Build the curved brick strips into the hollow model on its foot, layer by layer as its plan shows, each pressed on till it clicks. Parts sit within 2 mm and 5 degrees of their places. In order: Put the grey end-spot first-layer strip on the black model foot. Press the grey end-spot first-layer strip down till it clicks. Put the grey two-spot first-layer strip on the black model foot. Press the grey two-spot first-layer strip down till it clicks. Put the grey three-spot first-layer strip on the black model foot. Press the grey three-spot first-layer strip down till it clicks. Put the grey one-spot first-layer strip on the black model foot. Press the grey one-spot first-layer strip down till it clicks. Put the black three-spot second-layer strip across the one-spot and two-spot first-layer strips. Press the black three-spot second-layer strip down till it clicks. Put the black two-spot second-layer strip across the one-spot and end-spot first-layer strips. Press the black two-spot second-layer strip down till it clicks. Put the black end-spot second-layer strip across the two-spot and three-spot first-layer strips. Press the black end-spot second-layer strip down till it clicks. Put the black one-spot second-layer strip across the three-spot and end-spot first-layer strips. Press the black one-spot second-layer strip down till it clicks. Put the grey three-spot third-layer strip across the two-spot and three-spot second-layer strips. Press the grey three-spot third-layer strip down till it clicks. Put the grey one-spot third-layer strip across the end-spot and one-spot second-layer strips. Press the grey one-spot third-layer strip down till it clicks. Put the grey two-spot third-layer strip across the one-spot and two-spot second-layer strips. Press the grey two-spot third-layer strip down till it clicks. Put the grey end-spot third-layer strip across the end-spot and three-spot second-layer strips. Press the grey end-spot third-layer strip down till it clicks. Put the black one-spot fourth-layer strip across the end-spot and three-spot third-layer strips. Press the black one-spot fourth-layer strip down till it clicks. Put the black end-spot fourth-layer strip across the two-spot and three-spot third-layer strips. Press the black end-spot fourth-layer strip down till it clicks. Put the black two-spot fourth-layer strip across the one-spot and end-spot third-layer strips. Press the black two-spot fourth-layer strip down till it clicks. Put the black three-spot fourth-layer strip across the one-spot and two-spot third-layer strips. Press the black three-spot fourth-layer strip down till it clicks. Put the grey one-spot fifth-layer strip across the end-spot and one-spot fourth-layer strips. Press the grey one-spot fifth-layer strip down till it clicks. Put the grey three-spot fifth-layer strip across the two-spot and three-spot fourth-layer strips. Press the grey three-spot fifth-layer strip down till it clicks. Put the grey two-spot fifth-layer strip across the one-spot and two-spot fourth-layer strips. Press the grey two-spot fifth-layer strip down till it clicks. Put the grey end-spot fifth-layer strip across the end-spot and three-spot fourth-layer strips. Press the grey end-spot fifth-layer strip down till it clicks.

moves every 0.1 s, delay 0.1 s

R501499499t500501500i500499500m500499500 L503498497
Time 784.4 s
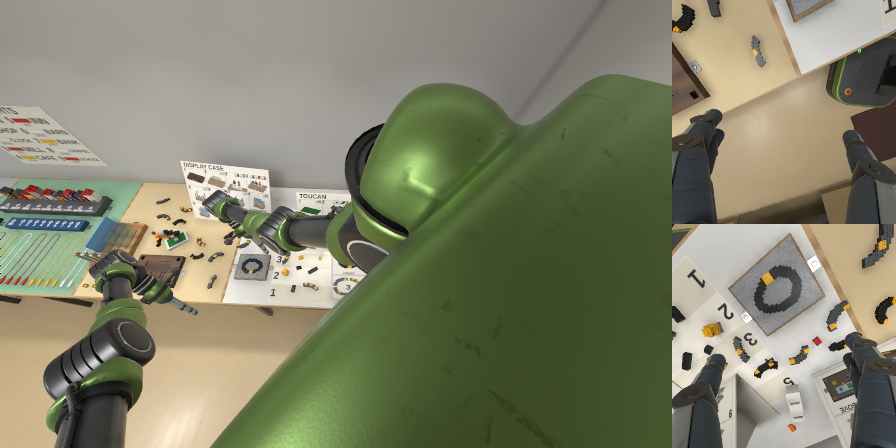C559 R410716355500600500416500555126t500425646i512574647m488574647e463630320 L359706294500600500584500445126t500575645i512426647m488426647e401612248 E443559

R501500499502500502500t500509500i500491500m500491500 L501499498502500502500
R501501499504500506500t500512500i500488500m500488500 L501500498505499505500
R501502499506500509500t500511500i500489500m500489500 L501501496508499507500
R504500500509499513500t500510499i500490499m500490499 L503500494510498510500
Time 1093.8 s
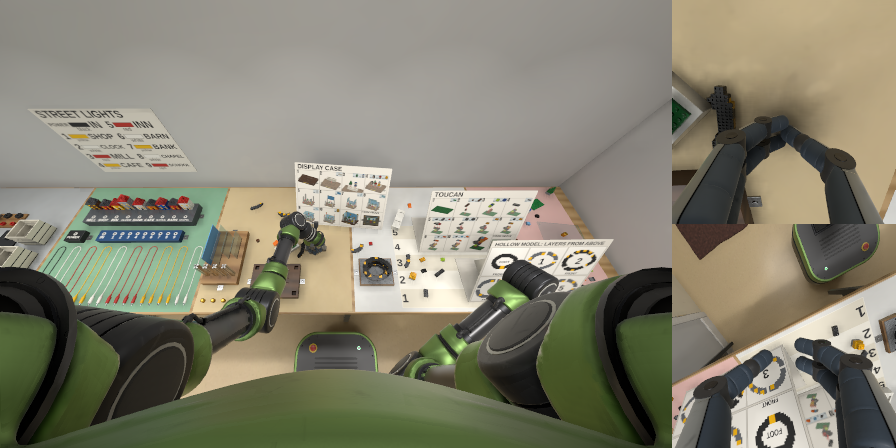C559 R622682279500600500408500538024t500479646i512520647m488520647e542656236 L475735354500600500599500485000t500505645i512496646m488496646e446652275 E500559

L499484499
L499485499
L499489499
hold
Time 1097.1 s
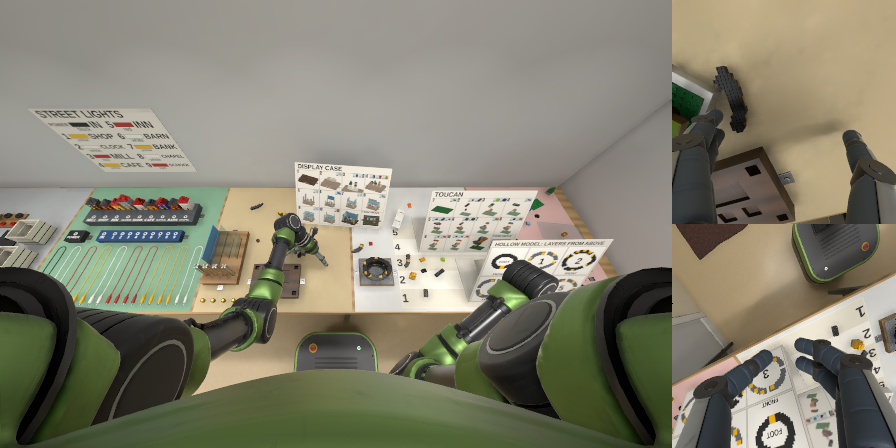C559 R622682279500600500408500538024t500479646i512520647m488520647e542656236 L469731345500600501590500456126t500575645i512427647m488426647e445654269 E500559

L497511498
L497514498
L499514499
L500510499
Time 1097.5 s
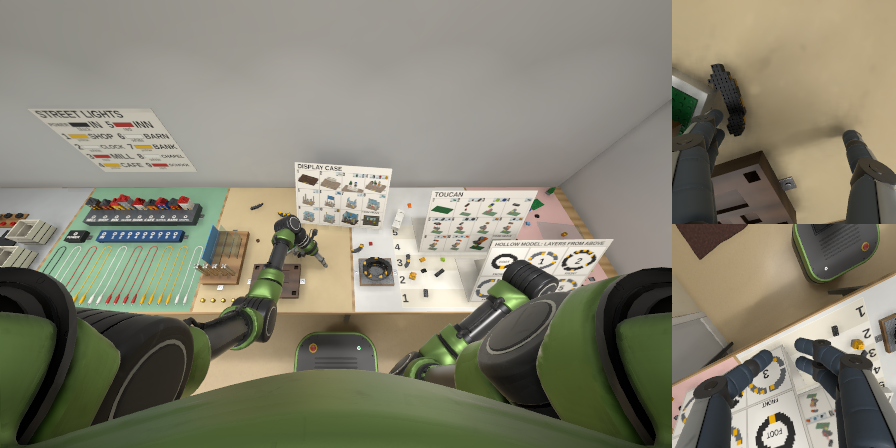C559 R622682279500600500408500538024t500479646i512520647m488520647e542656236 L469735345500600500590500456126t500575645i512427647m488426647e445653270 E500559

L500507499
hold
hold
hold
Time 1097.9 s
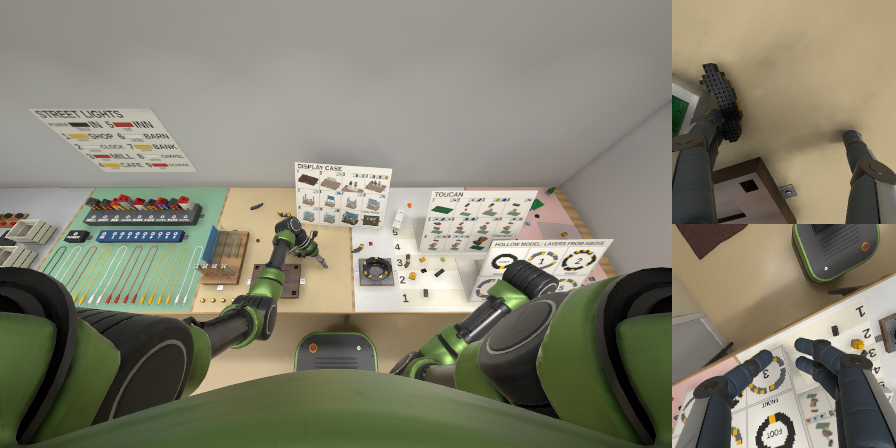C559 R622682279500600500408500538024t500479646i512520647m488520647e542656236 L469737345500600501590500456126t500575645i512427647m488426647e445653271 E500559

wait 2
L502500499
L504500498
L509500498
L512500497
L516500496
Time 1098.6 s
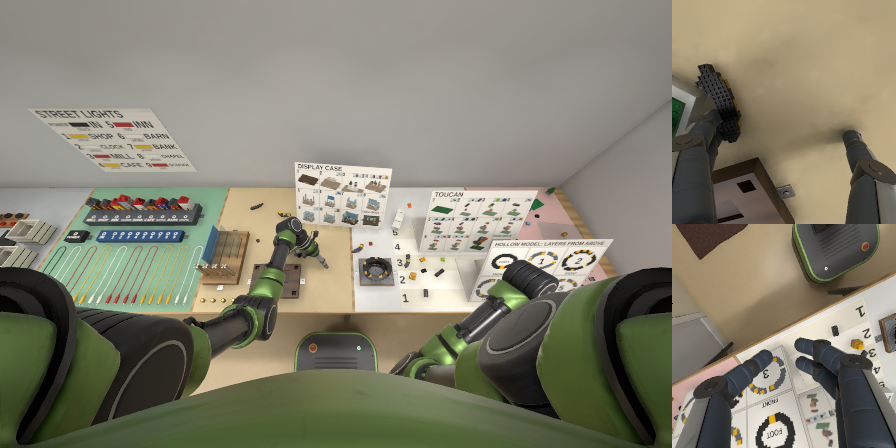C559 R622682279500600500408500538024t500479646i512520647m488520647e542656236 L470737345500600500590500456126t500575645i512426647m488426647e445653271 E500559

L519500496
L521500495
L522500495
L520500495
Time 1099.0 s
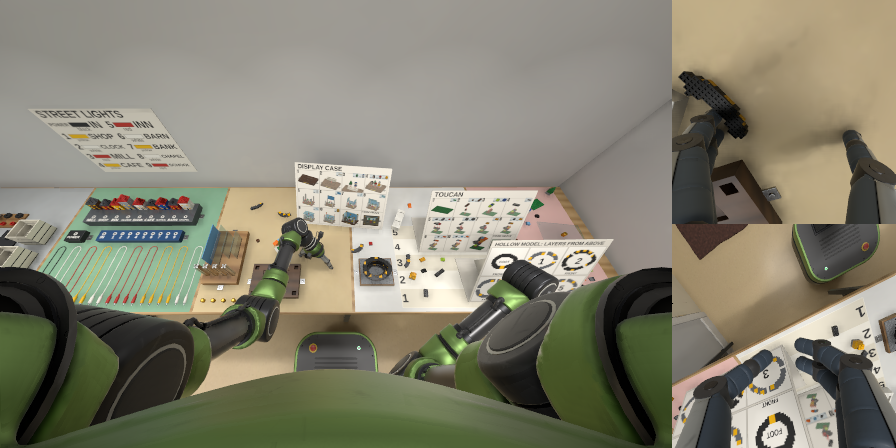C559 R622682279500600500408500538024t500479646i512520647m488520647e542656236 L476737344500600500590501456126t500575645i512426647m488426646e446653271 E500559

L517500496
L513500497
L509500498
L503498499
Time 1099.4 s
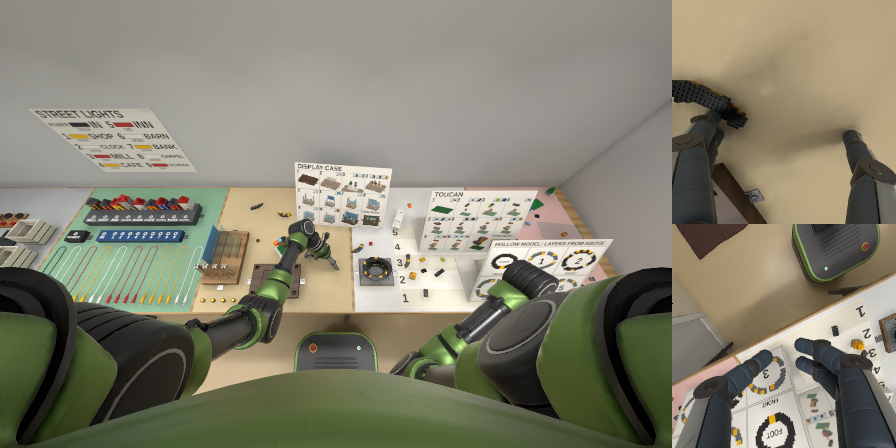C559 R622682279500600500408500538024t500479646i512520647m488520647e542656236 L482737343500600500590500456126t500575645i512426647m488426646e448653271 E500559

L499496500
L497491500
L497485500
L498481499
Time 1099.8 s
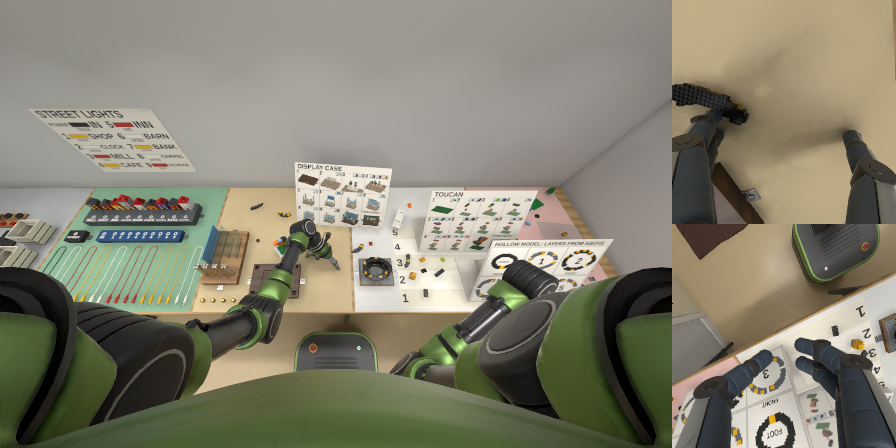C559 R622682279500600500408500538024t500479646i512520647m488520647e542656236 L483736343500600500590500456126t500575645i512426647m488426646e448653270 E500559

L499480499
L500485499
hold
hold
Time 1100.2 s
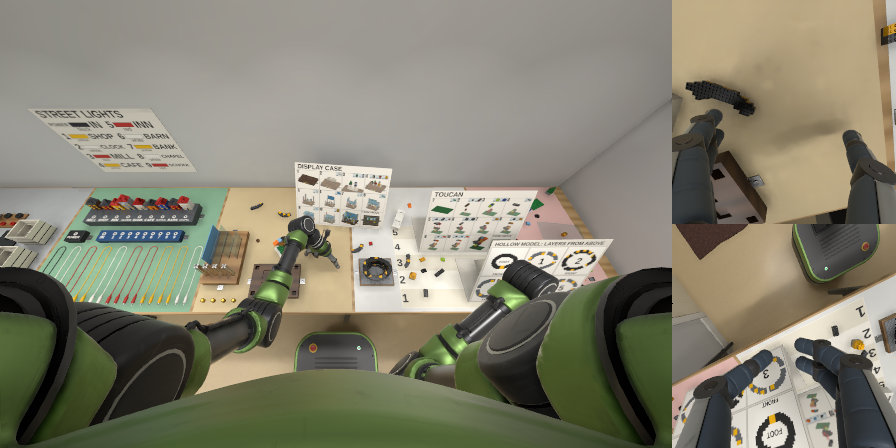C559 R622682279500600500408500538024t500479646i512520647m488520647e542656236 L482730343500600501590500456126t500575645i512426647m488426646e447654268 E500559

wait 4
L499499499
hold
hold
L498494499503505499500t500492500i500508500m500509500
L498489499506510498500t500488500i500512500m500512500
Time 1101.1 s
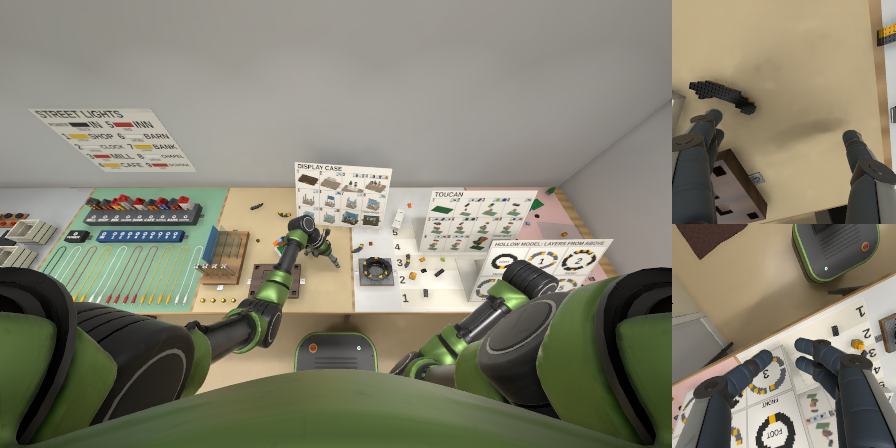C559 R622682279500600500408500538024t500479646i512520647m488520647e542656236 L482730343500600501590500456126t500575645i512426647m488426646e447654268 E500559

L497486500509520497500t500489500i500511500m500512500
L496485502511529498500t500489500i500511500m500511500
L494486505512537499500t500489500i500511500m500511500
L491487508513541501500t500489500i500511500m500511500
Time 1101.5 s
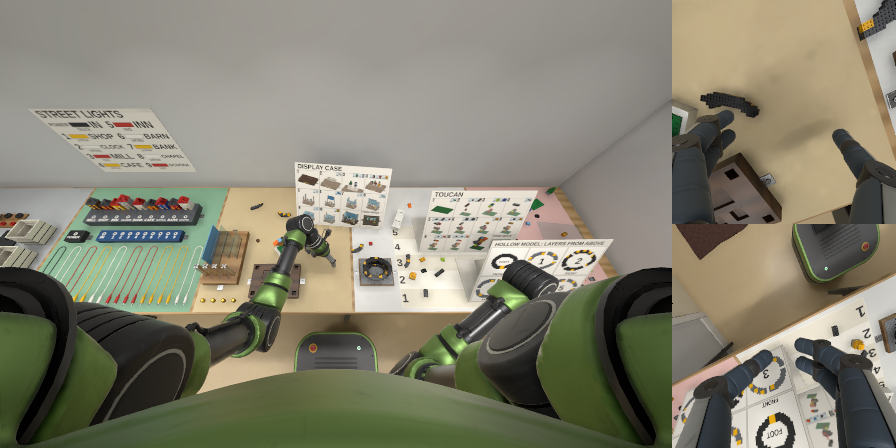C559 R622682279500600500408500538024t500479646i512520647m488520647e542656236 L482726343503600509580503440105t500562646i512439647m488440647e447654266 E500559

L489490509514543503500t500489500i500511500m500511500
L488492511515543505500t500489500i500511500m500511500
L488495511515543507500t500489500i500511500m500511500
L487497511515543509500t500489500i500511500m500512500
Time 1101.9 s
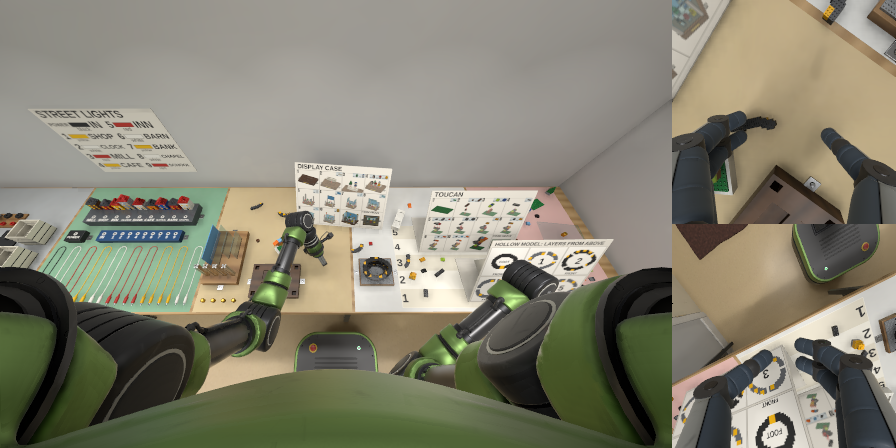C559 R622682279500600500408500538024t500479646i512520647m488520647e542656236 L479722346508597522544516412078t500548646i512453647m488453647e447654266 E500559

L487499512513543511500t500489500i500512500m500512500
L487501512509543513500t500488500i500512500m500512500
L488504513505543515500t500488500i500512500m500512500
L489506513501543516500t500487500i500513500m500512500
